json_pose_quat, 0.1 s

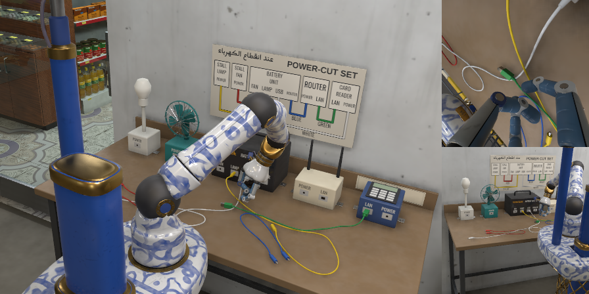R 514 1 48, -24 36 -90, 20 -89 -41, 29, tips 0 28 102, 17 10 132, -17 10 133. Base. Camera -720 -619 894, 78 45 -43, 52 -86 4
{"arm": {"position": [0.514, 0.001, 0.048], "rotation": [0.202, -0.967, -0.124, 0.100], "gripper": 0.029, "thumb": [0.000, 0.028, 0.102], "index": [0.017, 0.010, 0.132], "middle": [-0.017, 0.010, 0.133]}, "base": [0.000, 0.000, 0.000]}

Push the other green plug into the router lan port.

{"arm": {"position": [0.501, 0.017, 0.029], "rotation": [0.201, -0.967, -0.124, 0.096], "gripper": 0.028, "thumb": [0.000, 0.028, 0.100], "index": [0.016, 0.010, 0.133]}}
